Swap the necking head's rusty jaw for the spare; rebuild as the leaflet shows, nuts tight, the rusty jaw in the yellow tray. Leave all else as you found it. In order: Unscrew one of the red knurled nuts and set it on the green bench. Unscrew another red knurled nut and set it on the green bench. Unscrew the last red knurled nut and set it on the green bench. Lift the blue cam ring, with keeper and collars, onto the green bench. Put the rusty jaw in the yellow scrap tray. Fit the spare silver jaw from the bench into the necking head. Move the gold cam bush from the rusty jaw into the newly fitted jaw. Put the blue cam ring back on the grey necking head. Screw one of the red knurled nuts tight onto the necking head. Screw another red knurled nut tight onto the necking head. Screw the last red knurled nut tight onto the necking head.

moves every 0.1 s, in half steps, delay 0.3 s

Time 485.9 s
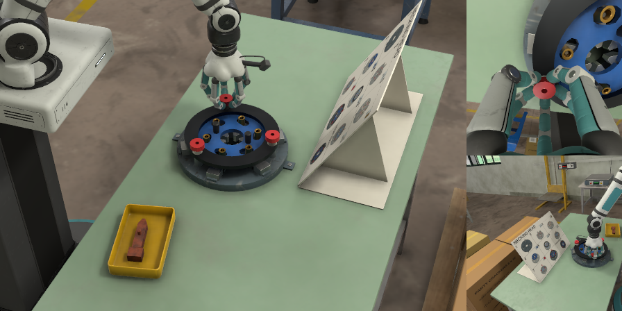C543 R489807632500600500408500460027t500479645i520492645m514516645r488518645l480494645e428663618

R497494499t500506497i492504496m493495496r504493496l509500496
R496490499499500498500t500499500i500499500m501500500r501500500l500501500
R496490499499498498500r500501500l499500500
R497492499500496500500i500500499m500501500
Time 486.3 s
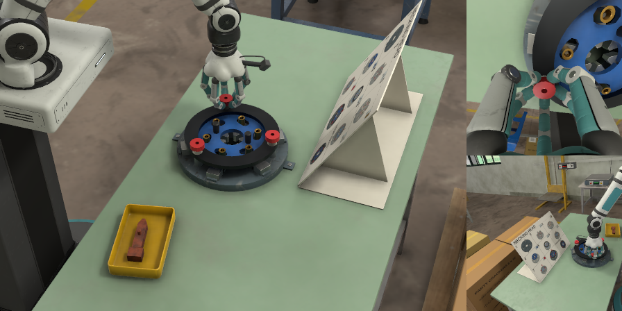C543 R489807632500600500408500460027t500478645i520493645m514517645r488518645l480494645e428664618

R497492499500496500500t500500499i500500499r500501499l500500499
R497494499500496500500t500498499i501500499m501502499r499502499l498499499
R497496499500494500500t500494500i507498500m504506500r496506500l493498500
R497498499500494500500t500492500i508498500m504507500r495505501l492497500
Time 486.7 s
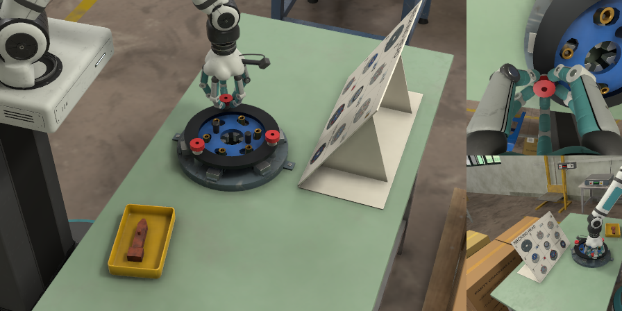C543 R489806632500600500409500458032t500476646i522491646m515518646r487520646l477494646e427663618

R497498499500496500500t500495501i506499501m502505501l494497501
R497498499500490500500m501503501r497502501
R497498499500456500500
R497498499500418500500
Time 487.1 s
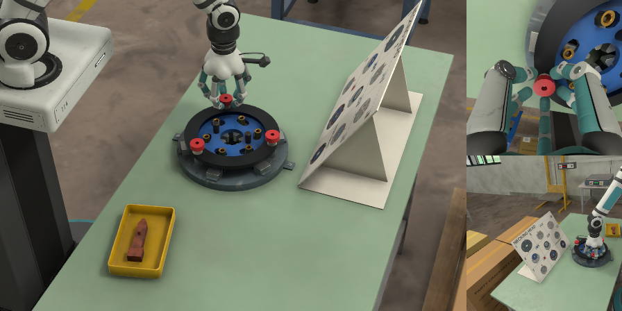C543 R489805632500600500411500454044t500469646i528490646m518524645r484524646l471492646e427663618

R497498499500402500500
R497498499502398499500
R499498498502396499500
R499498498500396500500
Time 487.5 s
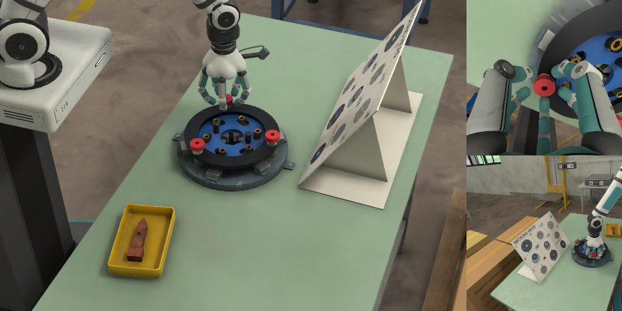C543 R489805632500600499438500421047t500468646i530490647m519525646r482526646l470490646e427663618

R497498499500398500500
R497498499500398500500
R497498499500396500500
R497498499500396500500
